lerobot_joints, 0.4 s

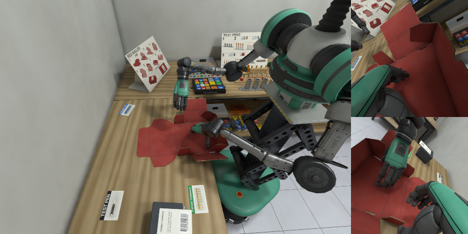R joints 30 16 -16 90 -123 92 120, 492 -108 139, 6 1 -100, 11 99 2, 48, tips 15 16 124, 21 78 125, 4 79 125, -12 80 122, -27 81 109. L joints 23 33 -45 101 56 -61 -32, 402 43 29, -1 0 -100, -32 95 0, 96, tips 15 12 123, 21 -105 124, 4 -106 125, -13 -107 122, -28 -103 103. Torso joints 342. Base. Camera 565 583 713, -3 -72 -69, -100 5 -1
{"right_j1.pos": 30.4, "right_j2.pos": 16.1, "right_j3.pos": -15.9, "right_j4.pos": 90.4, "right_j5.pos": -123.5, "right_j6.pos": 92.4, "right_j7.pos": 119.8, "right_grip.pos": 50, "right_thumb_x.pos": 15.1, "right_thumb_y.pos": 15.7, "right_thumb_z.pos": 124.3, "right_index_x.pos": 20.9, "right_index_y.pos": 78.1, "right_index_z.pos": 125.4, "right_middle_x.pos": 4.1, "right_middle_y.pos": 79.2, "right_middle_z.pos": 125.3, "right_ring_x.pos": -12.5, "right_ring_y.pos": 80.1, "right_ring_z.pos": 122.0, "right_little_x.pos": -27.2, "right_little_y.pos": 80.5, "right_little_z.pos": 108.9, "left_j1.pos": 23.4, "left_j2.pos": 32.7, "left_j3.pos": -45.4, "left_j4.pos": 101.0, "left_j5.pos": 56.4, "left_j6.pos": -60.5, "left_j7.pos": -31.8, "left_grip.pos": 100, "left_thumb_x.pos": 15.1, "left_thumb_y.pos": 12.4, "left_thumb_z.pos": 122.7, "left_index_x.pos": 20.8, "left_index_y.pos": -105.3, "left_index_z.pos": 124.3, "left_middle_x.pos": 3.9, "left_middle_y.pos": -106.1, "left_middle_z.pos": 125.3, "left_ring_x.pos": -12.7, "left_ring_y.pos": -106.9, "left_ring_z.pos": 121.8, "left_little_x.pos": -27.6, "left_little_y.pos": -103.4, "left_little_z.pos": 102.7, "t1.pos": 341.9, "forward.pos": 0.0, "left.pos": 0.0, "turn_left.pos": 0.0}

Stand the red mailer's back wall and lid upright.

{"right_j1.pos": 37.3, "right_j2.pos": 12.2, "right_j3.pos": -20.5, "right_j4.pos": 72.1, "right_j5.pos": -123.2, "right_j6.pos": 88.1, "right_j7.pos": 104.8, "right_grip.pos": 49, "right_thumb_x.pos": 15.1, "right_thumb_y.pos": 16.1, "right_thumb_z.pos": 124.3, "right_index_x.pos": 20.9, "right_index_y.pos": 77.5, "right_index_z.pos": 125.4, "right_middle_x.pos": 4.1, "right_middle_y.pos": 78.2, "right_middle_z.pos": 125.3, "right_ring_x.pos": -12.5, "right_ring_y.pos": 78.2, "right_ring_z.pos": 121.9, "right_little_x.pos": -27.2, "right_little_y.pos": 80.6, "right_little_z.pos": 108.9, "left_j1.pos": 28.9, "left_j2.pos": 30.0, "left_j3.pos": -47.7, "left_j4.pos": 93.0, "left_j5.pos": 66.1, "left_j6.pos": -64.8, "left_j7.pos": -48.6, "left_grip.pos": 100, "left_thumb_x.pos": 15.1, "left_thumb_y.pos": 12.3, "left_thumb_z.pos": 122.7, "left_index_x.pos": 20.7, "left_index_y.pos": -105.0, "left_index_z.pos": 124.9, "left_middle_x.pos": 3.9, "left_middle_y.pos": -105.6, "left_middle_z.pos": 125.6, "left_ring_x.pos": -12.6, "left_ring_y.pos": -106.3, "left_ring_z.pos": 121.9, "left_little_x.pos": -27.7, "left_little_y.pos": -104.7, "left_little_z.pos": 102.4, "t1.pos": 341.9, "forward.pos": 0.1, "left.pos": -0.1, "turn_left.pos": 0.0}
